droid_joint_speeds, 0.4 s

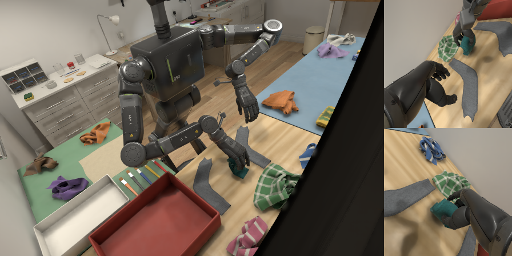R joints 42 35 -66 114 21 -75 54, 430 -79 870, 2 0 -100, 96 28 2, 27, tips 16 31 124, 21 95 127, 3 53 127, -13 70 121, -28 72 109. L joints 83 50 -107 140 33 -69 78, 330 110 948, 0 1 -100, -91 42 0, 55, tips 15 -12 124, 21 -82 125, 4 -82 126, -13 -83 122, -28 -84 109. Torso joints 357. Base. Camera 843 -561 1619, -63 44 -64, 68 72 -17

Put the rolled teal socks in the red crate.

[0.14, 0.06, 0.14, 0.17, 0.28, -0.29, -0.01, 0.88, 0.000, 0.000, 0.000, 0.000, 0.000, 0.000, 0.000, 0.000, 0.000, 0.000, 0.000, 0.000, 0.000, 0.000, 0.000, 0.00, 0.00, 0.00, 0.00, 0.00, 0.00, 0.00, 0.42, 0.000, 0.000, 0.000, 0.000, 0.000, 0.000, 0.000, 0.000, 0.000, 0.000, 0.000, 0.000, 0.000, 0.000, 0.000, 0.000, 0.000, 0.000, 0.000]
